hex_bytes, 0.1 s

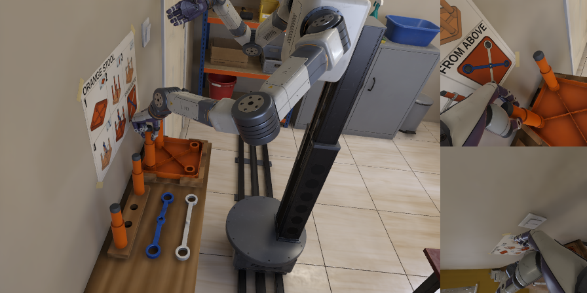R -96 295 1146, -3 -14 -99, -90 43 -3, 96, tips 15 -12 123, 21 106 124, 4 106 125, -13 107 122, -28 104 102. L -183 659 860, 0 100 -1, 83 0 -56, 19, tips 16 -30 124, 24 -64 125, 6 -64 125, -10 -41 57, -21 -41 52. Base. Camera 839, 6 62 78, 99 -10 0

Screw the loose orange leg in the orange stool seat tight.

800800800800800800000800800800800800800800800800800800800800800800800800800800800800F397FA8448198087DA8088017EC808800800800800800800800800800
